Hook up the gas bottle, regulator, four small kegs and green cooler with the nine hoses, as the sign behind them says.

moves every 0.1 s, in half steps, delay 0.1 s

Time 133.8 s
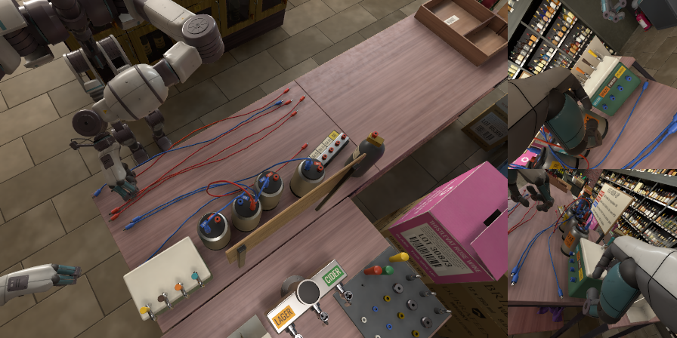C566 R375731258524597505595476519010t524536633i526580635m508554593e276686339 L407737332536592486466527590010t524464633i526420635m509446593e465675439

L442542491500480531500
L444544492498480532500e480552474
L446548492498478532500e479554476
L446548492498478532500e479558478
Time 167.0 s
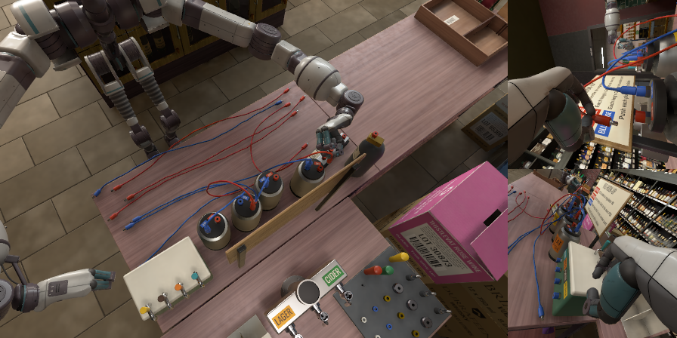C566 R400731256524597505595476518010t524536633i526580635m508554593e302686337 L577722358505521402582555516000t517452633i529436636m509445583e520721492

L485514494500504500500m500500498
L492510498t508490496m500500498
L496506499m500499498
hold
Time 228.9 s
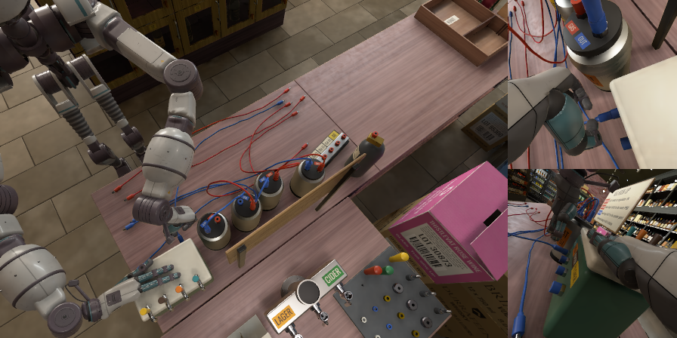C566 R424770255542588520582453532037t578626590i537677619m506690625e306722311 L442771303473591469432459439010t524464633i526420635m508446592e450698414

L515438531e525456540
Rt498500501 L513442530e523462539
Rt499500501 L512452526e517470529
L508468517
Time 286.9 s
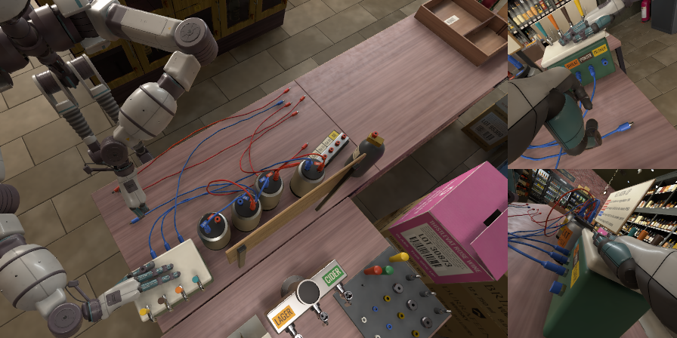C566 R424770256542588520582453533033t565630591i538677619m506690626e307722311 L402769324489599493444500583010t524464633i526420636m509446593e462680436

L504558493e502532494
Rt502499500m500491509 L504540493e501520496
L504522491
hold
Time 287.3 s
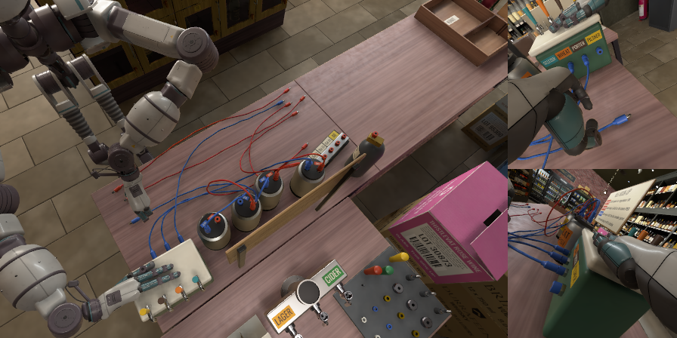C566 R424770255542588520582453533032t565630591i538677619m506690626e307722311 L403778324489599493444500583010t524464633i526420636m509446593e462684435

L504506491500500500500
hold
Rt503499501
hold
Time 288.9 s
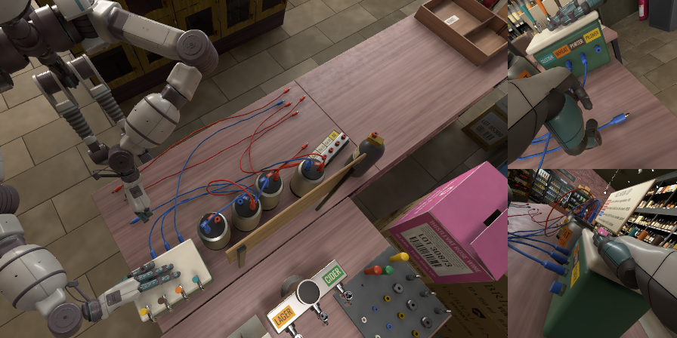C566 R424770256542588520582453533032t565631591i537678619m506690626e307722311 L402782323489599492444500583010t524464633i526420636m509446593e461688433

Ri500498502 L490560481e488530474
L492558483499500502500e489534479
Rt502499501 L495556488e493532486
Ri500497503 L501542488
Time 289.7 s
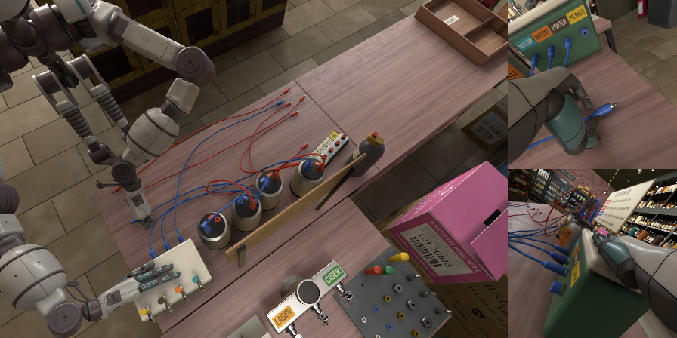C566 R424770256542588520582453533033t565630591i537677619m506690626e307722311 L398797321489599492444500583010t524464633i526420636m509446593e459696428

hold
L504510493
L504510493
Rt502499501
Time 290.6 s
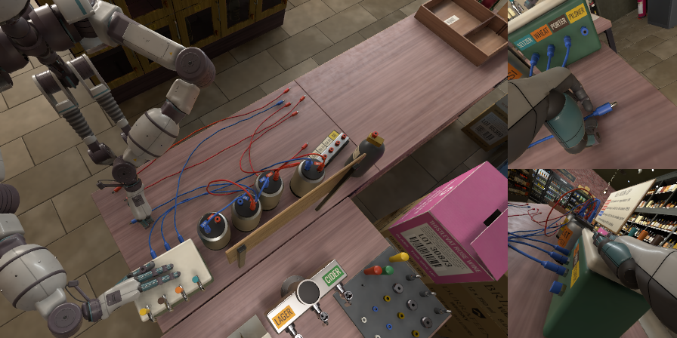C566 R424770256542588520582453533032t565631591i538677619m506690626e307722311 L399797321489599492444500583004t524460633i527425635m509446593e459697428

Lt500497500i500505500
Lt500497500i500505500
Lt500496500i500505500
Lt500496500i501505500
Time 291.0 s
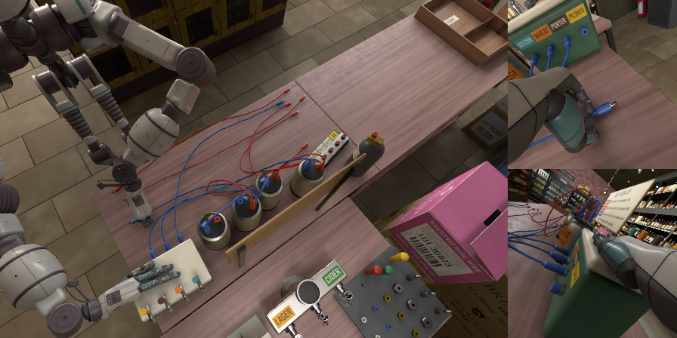C566 R424770256542588520582453533032t565631591i538677619m506690626e307722311 L399797321489599492444500583000t524457633i527432635m509446593e459697428

Lt500496500i501505499
Rt502498501 Lt500499500i501505499
Lt501496498i501504497
Lt501488494i502511493m500500497
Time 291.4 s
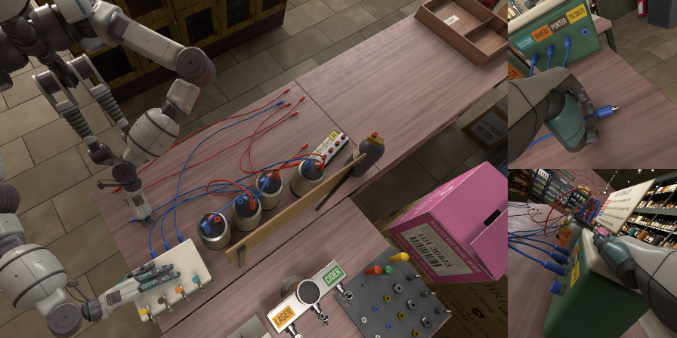C566 R424770256542588520582453533032t564631591i538677620m507690626e307722311 L399797321489599492444500583000t524456634i528434636m509446593e459697428

Rt503499501i499497503 Lt502481491i503517489m500501496
L504508493t502481490i503518489m500500496
L504504493t502485493i503514492m500500496
Rm500491510 L504498493t501489495i502510494m500500496
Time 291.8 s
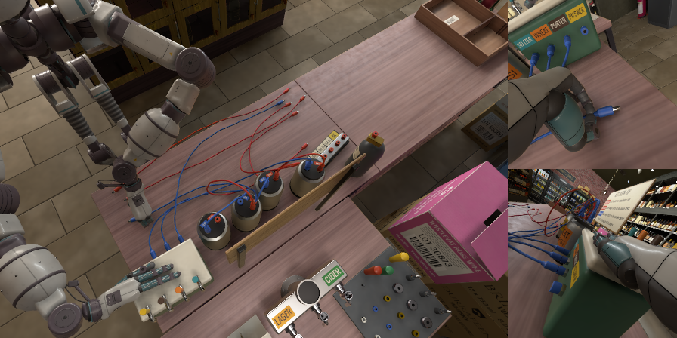C566 R424770256542588520582453533032t564630591i538677619m506690626e307722311 L399797321489599492444500583000t525453632i529436635m509446588e459697428

L504488493t500492497i501508496m500500496
Rt502499501 L506474493502500501500m500500496e501474502
Rm500491509 L508460494t501491496m500500496e504464507
Rm500492509 L511452497t501490495i502510494m500500496e507460514
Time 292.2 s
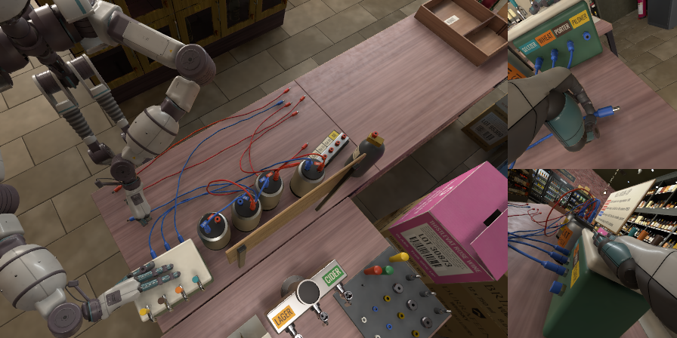C566 R424770256542588520582453533032t565630591i537677619m506690626e307722311 L399792321489599492444500583000t524454633i528436635m509446583e459694429

Rt502499501 L513452499t501491496i502509495m500499497e506462516
L511460497m500499498
Rt502499501m501491509 L509476496
Rt500499500m501490510 L508490494
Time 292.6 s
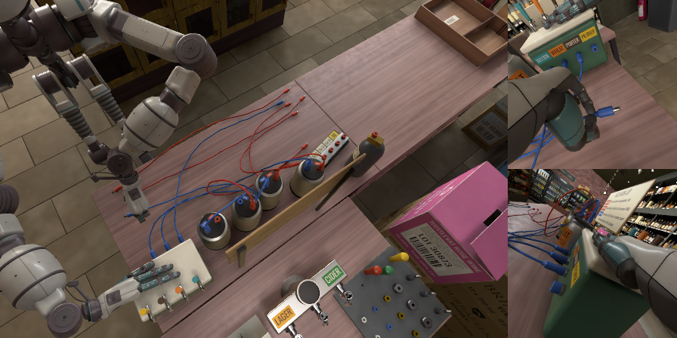C566 R424770256542588520582453533033t566630591i537677619m506690626e306722311 L400781322489599492444500583000t525454633i529436635m509445579e460687432

Rt501499500m501491509
Rt500499500m501492508 Lt501489494i501511493
Rt502499501 Lt501487493i501512492
Rt502500501 Lt502485492i502514491
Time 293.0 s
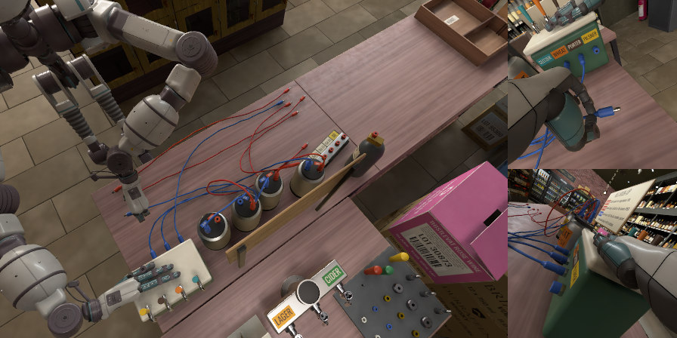C566 R424770255542588520582453533032t563631591i538677619m507690626e307722311 L401780323489599492444500583000t525454633i530436635m509445579e461686433

Rt502500501 Lt502483491i502515490
Rt500500501 Lt502482490i503517488
Rt500499501 Lt503481490
Ri501497504 Li504517488
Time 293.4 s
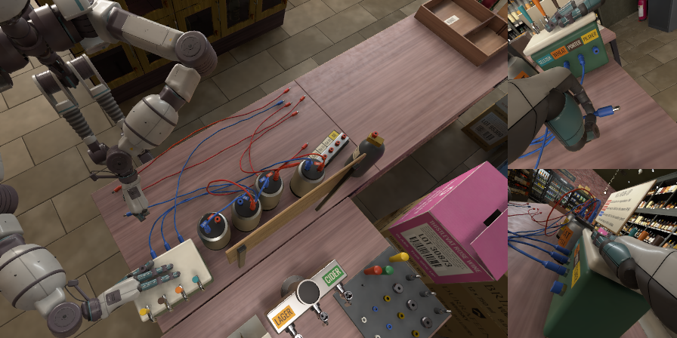C566 R424770256543588520582453534033t569630591i536677619m505690626e306722311 L400780323489599492444500583000t525453633i528437635m509445579e461686433

Rt501498501
Ri501497504m502492508
Rt504498501i501498503 L504506491501496502500
Rt504498501i500497503 L505506489501492502500
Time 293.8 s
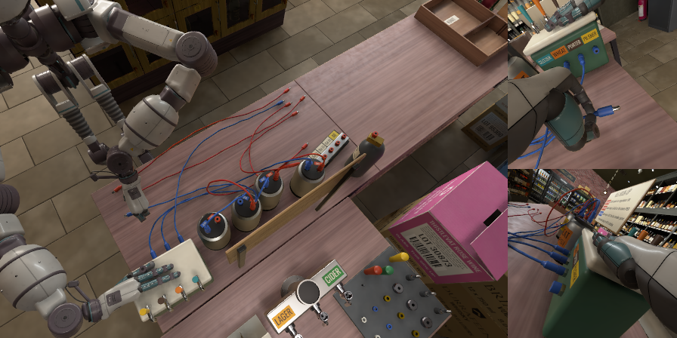C566 R424770255542588520582453533033t566630591i538678620m507689626e307722311 L401780322489599492444500583000t525453633i528436635m509445579e461686433

Ri500496505 L506504485501486502500
Rt502499501m500492509 L507500481503478503500e488496476
Ri499496503 L508498477503470503500e483496469
Rt502499501i499493506 L506496477503466505500e482498466
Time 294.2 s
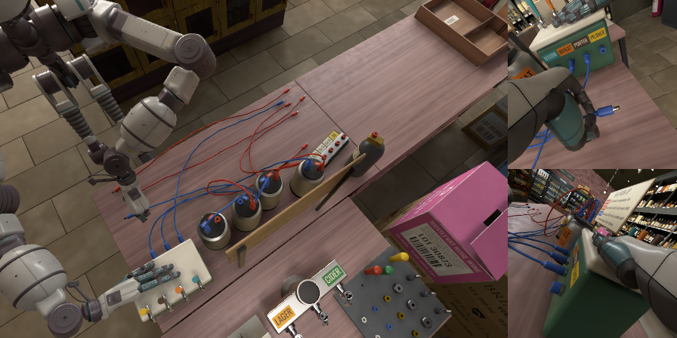C566 R424770255542588520582453533033t567630591i538677620m507690626e307722311 L401779321488599492434498575000t525453633i528436635m509445579e460686431

Ri499493507 L507498475503464505500e482502466
Ri500498501 L509498475503462505500e480504464
Ri500499500 L509494473503462505500e479498463
Ri500499499m500493507 L509498475503462505500
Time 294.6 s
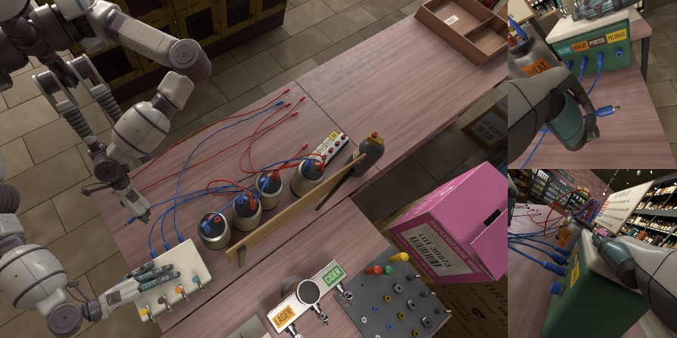C566 R424770256543588520581452533032t566630591i538676621m506689627e307722311 L402776317486598489416495554000t525453633i528436635m509445579e456686424

Rt502499500 L507494473503464505500
Ri500495503m500493507 L509500475505464505500
Ri500497501 L509498475505464503500
Rt502499501i500500499 L509496475503462503500e476498465
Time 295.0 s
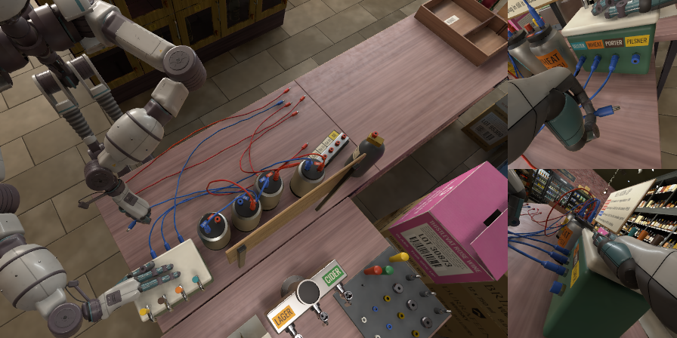C566 R424770256542588520582453533032t566630591i538677619m507690625e307722311 L403774314486598487405490530000t525453633i528436635m509445579e452687418

Ri500501498 L507496473503462505500e478498467
Rt501499501i500498503 L507494473503462505500e474502464
R501566496i500502498 L507496473503464505500e477504469
Ri500498503 L509496473503464505500
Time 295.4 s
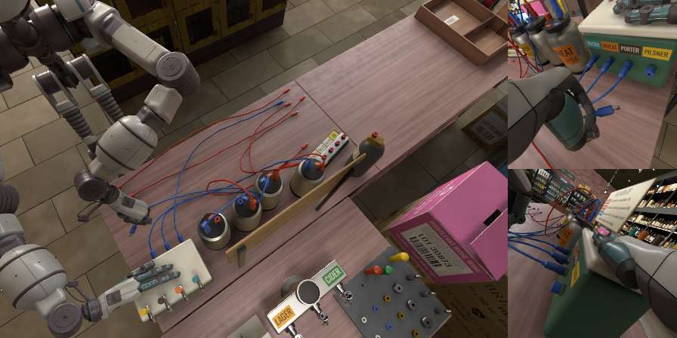C566 R424770256542589520582454534033t565630591i538677618m506690625e307722311 L403771310486598484401487503000t524453633i528436635m509445579e447687411

Ri499498504m500492509 L509498475503464505500
Ri500501500 L509496475503462503500
Ri500500501 L507498475505462505500
Ri500498503 L507498473505462505500e473504470
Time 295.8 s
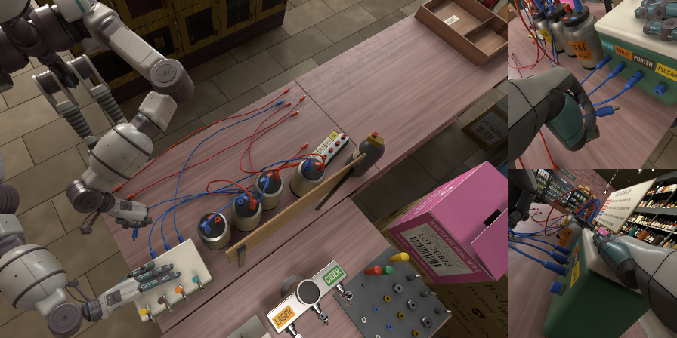C566 R424770255542589520582454533033t565631591i538678618m506690625e307722311 L404769306488598482404484476000t524453633i528436635m509445579e443689405

Rm500491509 L509498473503464505500e474500473
L509496473503464505500
L509496475503464505500
L509496475503462505500
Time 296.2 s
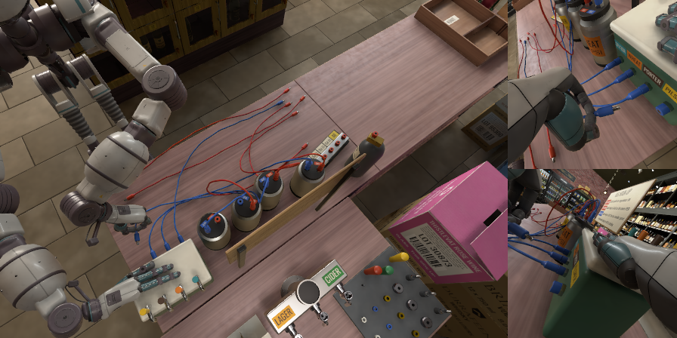C566 R424770256542588520582453533033t565630591i538678619m506690625e307722311 L405766302489597481415480452000t524453633i528436635m509445579e438690400

L507498475503466503500
L506502477503472503500
L505504481501480502500
L508504486501486502500
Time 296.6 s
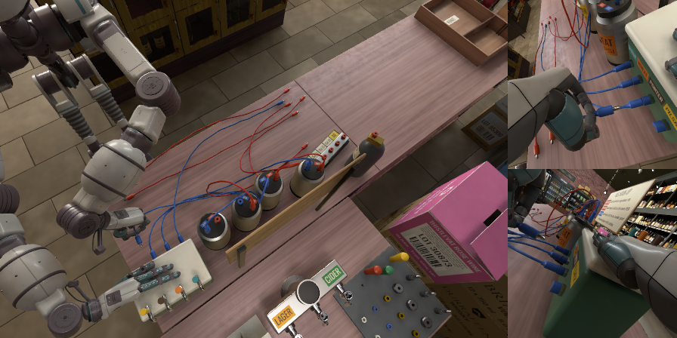C566 R424770256542588520582453533033t565630591i538678619m506690625e307722311 L405764299491597479428479433000t524453633i528436635m509445579e432692395

L505506489501492502500
Rm500492509 L504508491
Ri500498503
hold
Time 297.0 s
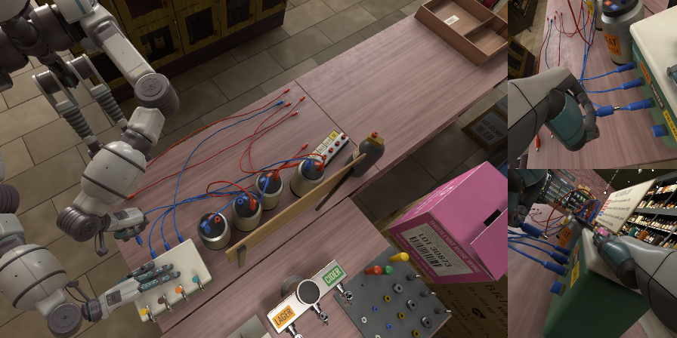C566 R424770256542588520582453533033t565630591i538678619m506690625e307722311 L405764298491597479432479430000t524453633i528436635m509445579e431693394

Ri500498502
Ri500497503
hold
Ri500498502
L504510491
hold
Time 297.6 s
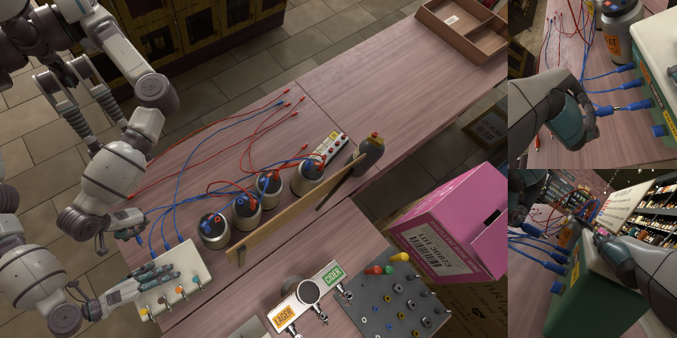C566 R424770256542588520582453533033t565630591i538678619m506690626e307722311 L405764298491597479432479430000t524453633i528436635m509445579e431693394

Rm500491509
hold
Ri500497503 L504510491
L502518486
L497528479e488502491
L493542471502502501500
L489550464
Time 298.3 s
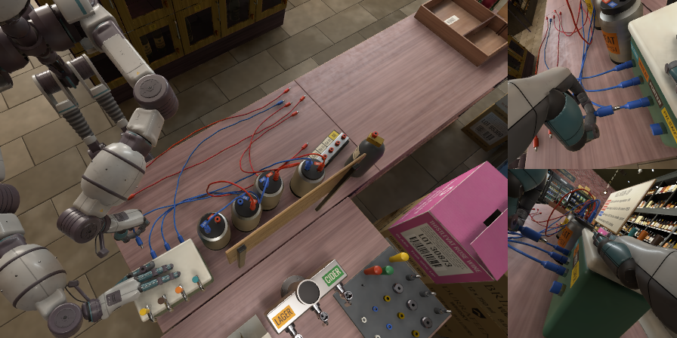C566 R424770256542588520582453533032t565630591i538677619m506689626e307722311 L405766297491597479432478430000t524453633i528436635m509445579e430694392

L486560457500502500500
L487562455500502500500
L492552459500502500500
L496538466500502500500
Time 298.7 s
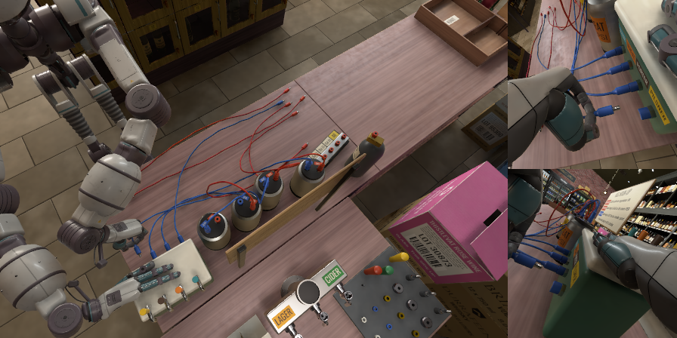C566 R424770256542588520582453533032t565630591i538677619m506689626e307722311 L401777290490597480431479431000t524453633i528436635m509445579e421701386

Ri500497504m500492509 L505524474
L505516483i504517489
Lt502486493i503513492m500499499
L504510491t501490495i502510494m500499498
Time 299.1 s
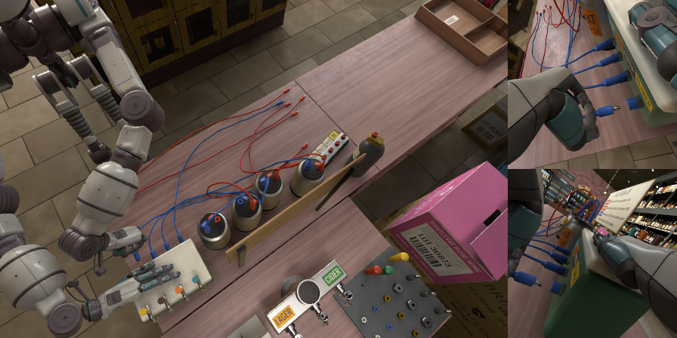C566 R424770256542588520582453533033t565630591i538677619m506690626e307722311 L401780286490597480430479432000t524453633i528436635m509445579e418702384

Lt501491496i502509495
hold
Ri499497503 Lm500500501
hold
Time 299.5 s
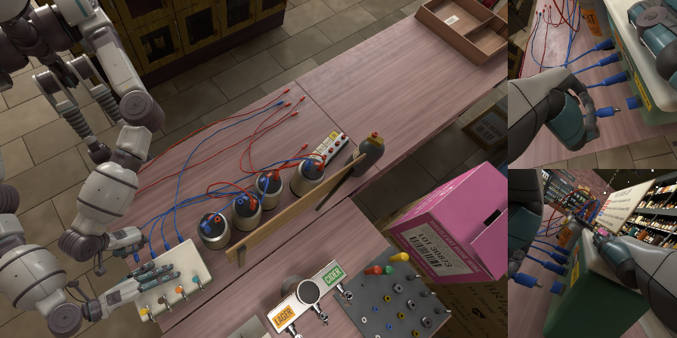C566 R424770256542588520582453533032t565630591i538677620m506690626e307722311 L401780286490597479430479432000t525453633i530436635m509444577e418702384

L506508491
Ri500498503m500492508 L509506490500498500500
L510504486
L510504484498498499500
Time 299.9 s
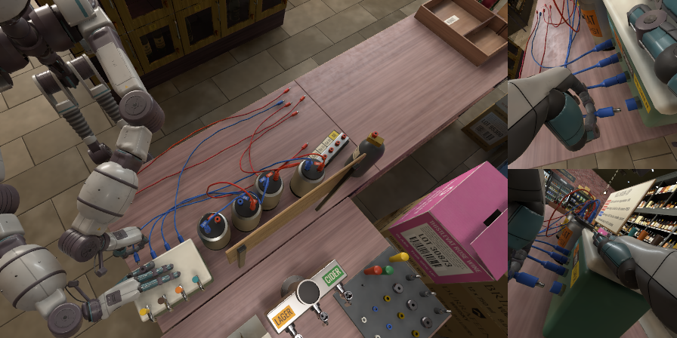C566 R424770256542588520582453533032t565630591i538677619m506690626e307722311 L401780286491597479431478431000t525453633i530436635m509444578e418702384

Ri500499501 L510506484
L510506484501498498500
L511508482
Ri500498502 L511508482500500500500
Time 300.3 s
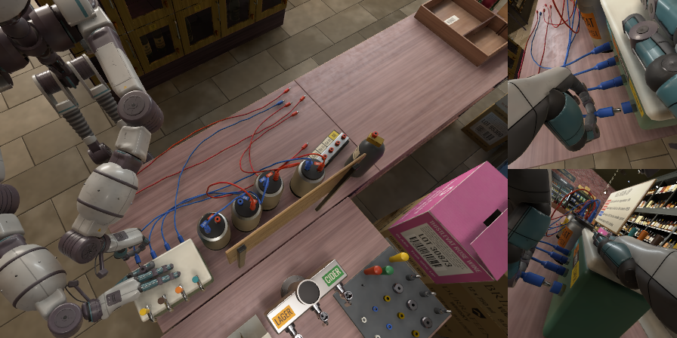C566 R424770256542588520582453533033t565630591i538678619m506690626e307722311 L403779284492597478431479431000t525453633i530436636m509444578e417702383

L511510482e495494497
Ri500497503 L509510482
L509510480t501490495i500510494
L509510482t501488493i501512492
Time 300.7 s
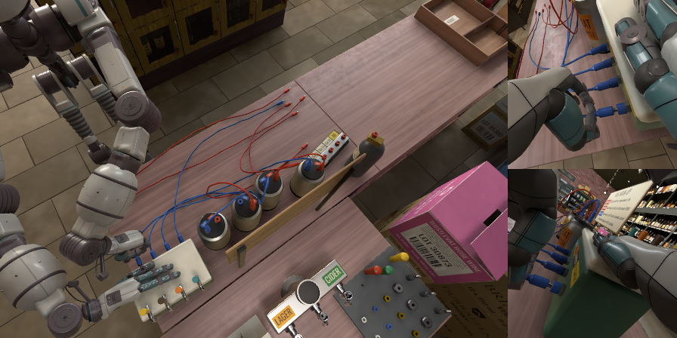C566 R424770256542588520582453533033t565630591i538677619m506690626e307722311 L404779282492597477431478431000t525453633i530436636m509444578e416701382

Lt501486493i501514491
L509508488t502484492i503516490
Lt503482490i504517488
Lt503481489i504518487
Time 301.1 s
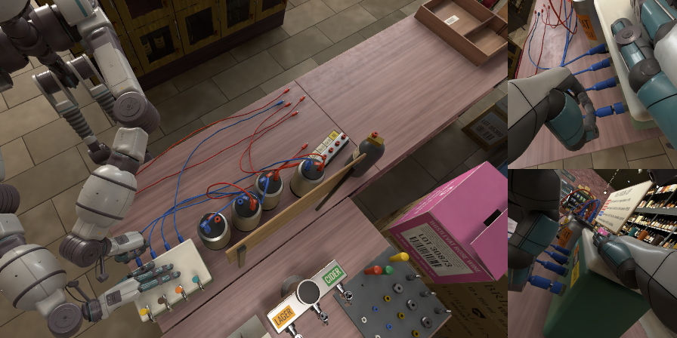C566 R424770256542588520582453533033t565630591i538677619m506690625e307722311 L404779281492597477431478431000t524452633i528436635m509444578e415702382

L504510493
hold
L506510491
hold
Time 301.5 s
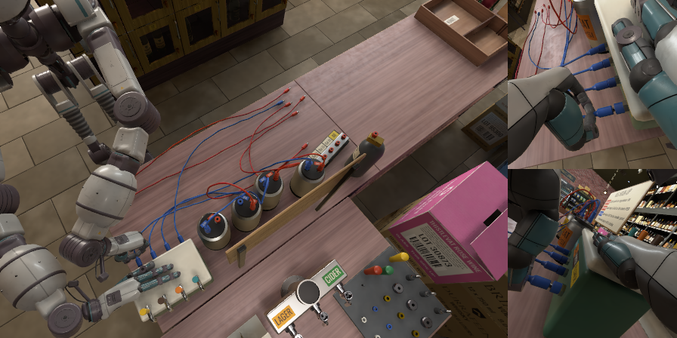C566 R424770256542588520582453533032t565630591i538677619m506690626e307722311 L404779281492597477431478431000t524452633i528436635m509444578e415702382

Li504518488
hold
Rm500491509 L509508490
L511508488
L512506485
L513508481
